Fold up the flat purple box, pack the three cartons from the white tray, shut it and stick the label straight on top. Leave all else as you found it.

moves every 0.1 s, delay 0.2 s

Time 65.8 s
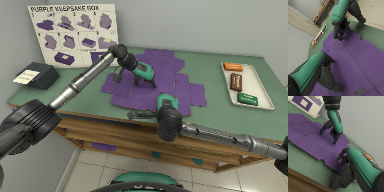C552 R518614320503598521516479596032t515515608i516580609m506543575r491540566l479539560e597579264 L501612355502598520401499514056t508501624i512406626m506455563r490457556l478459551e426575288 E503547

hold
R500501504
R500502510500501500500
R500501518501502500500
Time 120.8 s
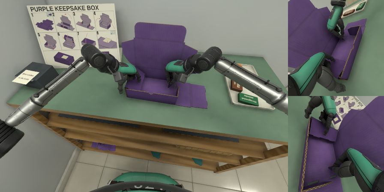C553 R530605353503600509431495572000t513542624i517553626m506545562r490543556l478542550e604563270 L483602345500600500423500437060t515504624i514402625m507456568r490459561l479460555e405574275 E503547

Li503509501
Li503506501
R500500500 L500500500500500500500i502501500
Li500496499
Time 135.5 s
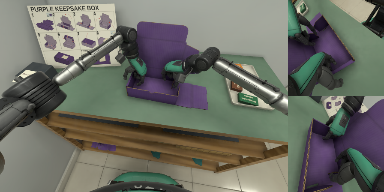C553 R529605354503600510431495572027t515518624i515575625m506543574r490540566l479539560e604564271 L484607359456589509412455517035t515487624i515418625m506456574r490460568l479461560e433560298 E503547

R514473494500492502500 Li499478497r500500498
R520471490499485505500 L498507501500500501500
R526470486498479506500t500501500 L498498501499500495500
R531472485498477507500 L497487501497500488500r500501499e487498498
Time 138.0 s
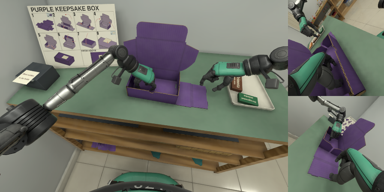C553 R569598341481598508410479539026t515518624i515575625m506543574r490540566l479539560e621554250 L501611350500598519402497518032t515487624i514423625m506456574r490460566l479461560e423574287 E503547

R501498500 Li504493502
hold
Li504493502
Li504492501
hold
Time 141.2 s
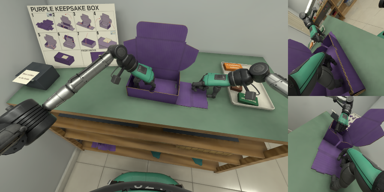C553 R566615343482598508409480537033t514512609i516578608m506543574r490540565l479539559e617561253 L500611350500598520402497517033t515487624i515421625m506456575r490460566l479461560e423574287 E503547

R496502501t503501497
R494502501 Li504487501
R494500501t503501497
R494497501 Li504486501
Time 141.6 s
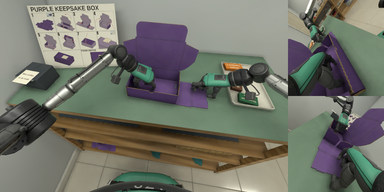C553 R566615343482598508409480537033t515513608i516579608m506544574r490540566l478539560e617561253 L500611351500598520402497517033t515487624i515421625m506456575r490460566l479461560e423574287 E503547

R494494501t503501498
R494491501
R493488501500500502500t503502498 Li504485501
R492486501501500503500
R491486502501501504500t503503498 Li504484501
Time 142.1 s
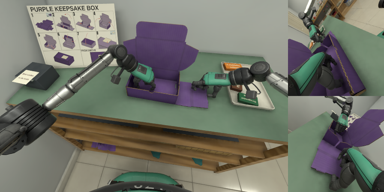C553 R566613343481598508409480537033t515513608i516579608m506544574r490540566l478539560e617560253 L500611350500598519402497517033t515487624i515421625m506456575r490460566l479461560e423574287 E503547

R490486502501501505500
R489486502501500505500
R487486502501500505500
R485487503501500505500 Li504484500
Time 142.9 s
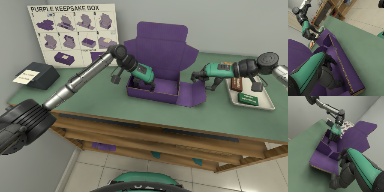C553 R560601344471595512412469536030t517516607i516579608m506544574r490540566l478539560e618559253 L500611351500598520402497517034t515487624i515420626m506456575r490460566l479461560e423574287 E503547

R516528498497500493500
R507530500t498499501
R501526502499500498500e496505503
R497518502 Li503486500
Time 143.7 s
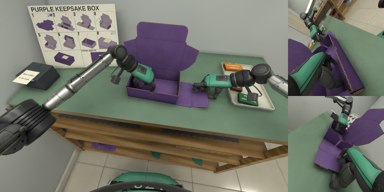C553 R568615342481598508409479537032t516515608i516579608m506544574r490540566l478539560e618561252 L500611351500598519402497517034t515487624i515419625m506456575r490460566l479461560e423574287 E503547

hold
hold
Rt501499501
R500501502500500501500
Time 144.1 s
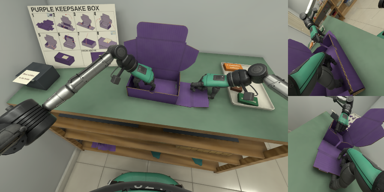C552 R565615343481598508409480537032t515515608i516579608m506544574r490540566l478539560e617561253 L500611351500598519402497517034t515487624i515420626m506456575r490460566l479461560e423574287 E503547

R496498502501500505500
R493493503503500508500
R493487503504500509500
R494482503504500509500
R493479503502500507500
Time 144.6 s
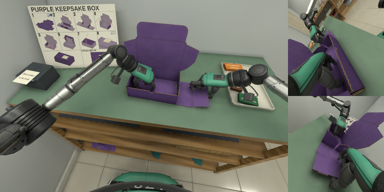C553 R563613343474596511411472536033t516514609i516579608m506544574r490540566l478539560e617562252 L500611350500598519402497517034t515487624i515420626m506456575r490460566l479461560e423574287 E503547

R491476503t499501499
R487474504498500496500 Li504486500
R482473506496500489500
R476475508494500487500
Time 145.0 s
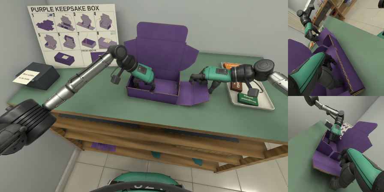C553 R559603344467594513413465536032t515514608i516579608m506544574r490540566l478539560e617562251 L500611351500598519402497517034t515487624i515420626m506456575r490460566l479461560e423574287 E503547

R472478508494500487500
R470481509495500489500
R472485508497500492500e487494526
R489494504497500494500e494493514
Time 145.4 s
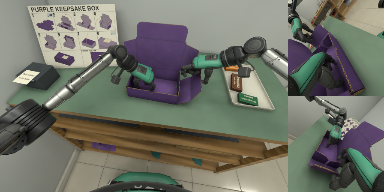C553 R549593346486599506409485537032t515514608i516579608m506544574r490540566l478539560e615558261 L500611351500598519402497517034t515487624i515420626m506456575r490460566l479461560e423574287 E503547

R511502499498500495500t500501500
R532506494498500496500
R546507491498499495500
R552503489496498491500
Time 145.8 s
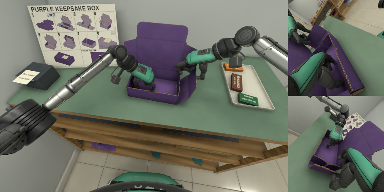C553 R547591347495600502408494538032t515515608i516579608m506544574r490540566l478539560e612555267 L500611350500598519402497518034t515487624i515419626m506456575r490460566l479461560e423574287 E503547

R552498488495496487500
R552494489494495484500
R550493488494495483500
R543493490494495486500
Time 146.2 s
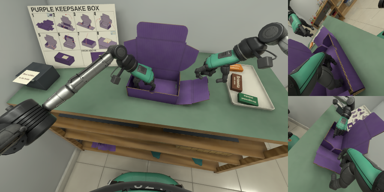C553 R569591341510599497406510534031t515515608i516579608m506544574r490540566l478539560e618551261 L500611351500598519402497517034t515487624i515419625m506456575r490460566l479461560e423574287 E503547

R534496493495496489500
R519499497497498493500
R507500500
hold
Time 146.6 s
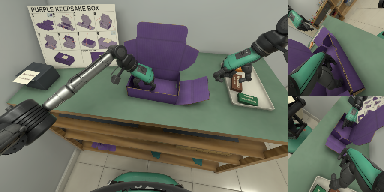C553 R586588337528596492408530527031t515515608i516579608m506544574r490540566l478539560e620547259 L500611351500598519402497517034t515487624i515420625m506456575r490460566l479461560e423574287 E503547

hold
Li505487499
hold
R501502502
Li504488501
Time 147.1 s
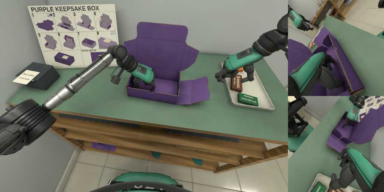C553 R587588336530595491409531527031t515515608i516579608m506544574r490540566l478539560e620546259 L500611351500598519402497517034t515487624i515419625m506456575r490460566l479461560e423574287 E503547

hold
R501501501 Li504488502
hold
hold
Rt501499501i500501502
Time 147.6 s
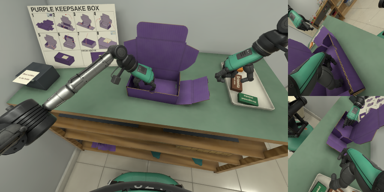C553 R587588337530595491409531527031t515515608i516579608m506544574r490540566l478539560e620546259 L500611351500598519402497517034t515487624i515420625m506456575r490460566l479461560e423574287 E503547

Rt502495508i499506510
Rt503487514i499516515
Rt499479513i500520512
Rt498481507i501515505
Rt499488501
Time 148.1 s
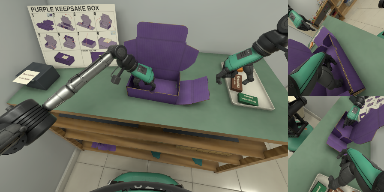C553 R587588337530595491409531527048t518505620i514593623m506544574r490540566l478539560e620546259 L500611351500598519402497517034t515487624i515420625m506456575r490460566l479461560e423574287 E503547

Rt499495499i500503499
Rt499497499
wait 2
R499503500499500499500t500507501i500497501
R496506500499500498500t500513501i500492501
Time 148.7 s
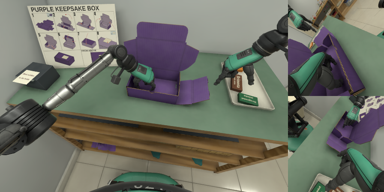C553 R587588337530595491409531527071t515488623i515604624m506544574r490540566l478539560e620546259 L500611351500598519402497517034t515487624i515420625m506456575r490460566l479461560e423574287 E503547

R494510501t500515501i500488501
R493512502500500501500t500513500i500491499
R493513503501500503500t500513500i500495498 Li503487500
R493514503501500504500t500507500i500493499
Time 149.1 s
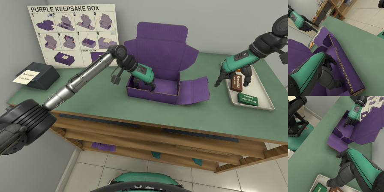C553 R586590336532594491409533527054t515500624i515595627m506544574r490540566l478539560e620547259 L500611351500598519402497517034t515487624i515420625m506456575r490460566l479461560e423574287 E503547

R493515503501500504500t500506500i500489500
R493514504501500503500t500504500i500494500e500502500
R494513503501500503500i500495500 Li504487501
R496510503501500504500t500499500i500498500
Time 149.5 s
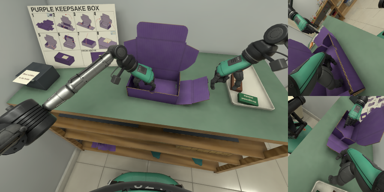C553 R582596337527596492408528527037t515512624i515583625m506544574r490540566l478539560e619549259 L500611350500598519402497517034t515487624i515420625m506456575r490460566l479461560e423574287 E503547

R497507502501500505500t500506500i500493500m500500499r500500499l501500499
R496506502501500505500t501514498i501487498m500500497r500500497l501500497
R496504503501500504500t500501500i500504500m500500501r500500501l501500500
R496502503501500504500i500509501m500500502l500500501
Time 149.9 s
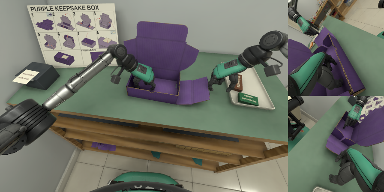C553 R580599338522597494407523528029t515515624i515574625m506544574r490540566l479539559e619550258 L500611350500598519402497517034t515487624i515420626m506456575r490460566l479461560e423574287 E503547

R496502503501500505500i499514502r500500502
R495503503501500505500i499513501
R495503503501500504500i499511500 Li504486500
R494502503502500505500i498510499
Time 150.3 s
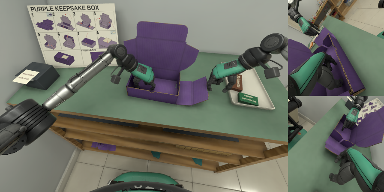C553 R578600338515599495405516528026t515517624i516573625m507544575r490540566l479539559e619550258 L500611351500598520402497517034t515487624i515420626m506456575r490460566l479461560e423574287 E503547

R492498503503500510500
R489494504504500515500
R485491504505500517500i500502500
R480489504505500517500i501500500
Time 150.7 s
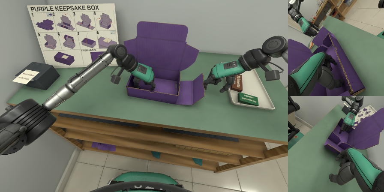C553 R575600339505600499404505528032t515516624i514583625m507544575r490540566l479539559e620551256 L500611350500598519402497517034t515487624i515420626m506456575r490460566l479461560e423574287 E503547

R474487504504500516500i501498501 Li504486499
R469487505504500515500i501497501
R467489507503500511500i500496500
R467492508502500509500
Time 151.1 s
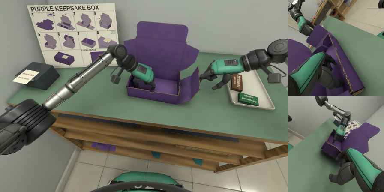C553 R565595340480598506406479528033t515516624i515583625m507544575r490540566l479539559e620553254 L500611350500598519402497517034t515487624i515420625m506456575r490460566l479461560e423574287 E503547

R469495508502500507500i500499500e493507509 Li504487501
R472498508502500506500
R475500507502500505500i500501500
R478504506501500504500
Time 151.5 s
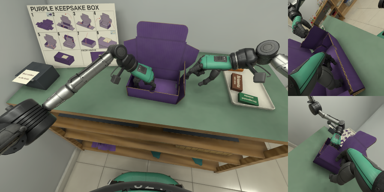C553 R550591343467594510410465527030t515516624i515577625m507544575r490540566l479539559e617557256 L500611350500598519402497517034t515487624i515419624m506456575r490460566l479461560e423574287 E503547

R480509506 Li504487501
R482513506
R485516505499500497500i500504501
R489519504498500493500i500505501
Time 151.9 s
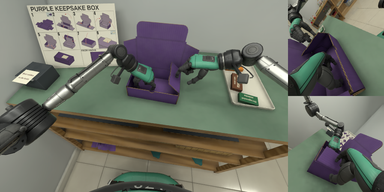C553 R540592345462592511412460526028t515516624i515575625m507544575r490540566l479539559e614561260 L500611350500598519402497517034t515487624i515420625m506456575r490460566l479461560e423574287 E503547

R495518503496500488500
R498515502495500484500i500502500
R501512502495500482500
R503510501495500483500
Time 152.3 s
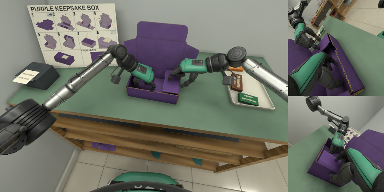C553 R535598346471595508409469527031t515516624i515580626m507544575r490540566l479539559e611562264 L500611350500598519402497517034t515487624i515420625m506456575r490460566l479461560e423574287 E503547

R503507501497500489500i500499500
hold
Ri500498500
Ri500498499
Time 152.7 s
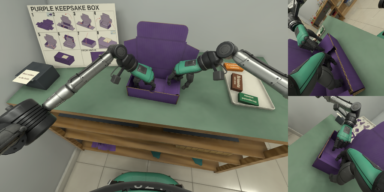C553 R537602346492600502404492528031t515516624i515581626m507544575r490540566l479539559e608559270 L500611350500598519402497517034t515487624i515419625m506456575r490460566l479461560e423574287 E503547

Ri500497499
R501502501499500500500
hold
Ri501499501
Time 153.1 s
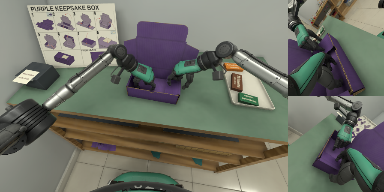C553 R536602346493600503404493528030t515516624i515578625m507544575r490540566l479539559e608559270 L500611350500598519402497517034t515487624i515420625m506456575r490460566l479461560e423574287 E503547

R501502502499500499500t500505500i500500501 Li505487500
R500502504499498496500t500510500e496495507
R500502504499497494500t500512500
R501502504498498494500t501503499i501494499m500500499r500500499
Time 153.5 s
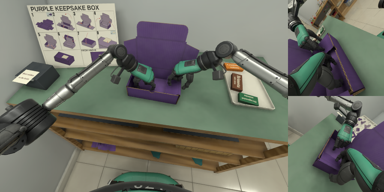C553 R537602346494600502404493528029t515517624i515578625m507544575r490540566l479539559e608559270 L500611350500598519402497517034t515487624i515420625m506456575r490460566l479461560e423574287 E503547

R502502502498499495500t501500499i501492499m500500498r500501498l500500499
R502501502499500496500t500503499i501489499m500500497l500500498 Li504488500
R502501502499500496500m500500497r500500498
R503502501499500495500r500500498 Li504489501
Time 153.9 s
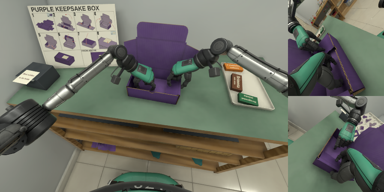C553 R537603346501600500403502525021t516524624i515577625m507544574r490540565l479539559e606557274 L500611351500598520402497517034t515487624i515419625m506456575r490460566l479461560e423574287 E503547

R503502501499500495500t500503499i500492499l501501499
R502502501499500497500
R502502502499501498500t500502500i501492499
R502502502499501498500i501492499
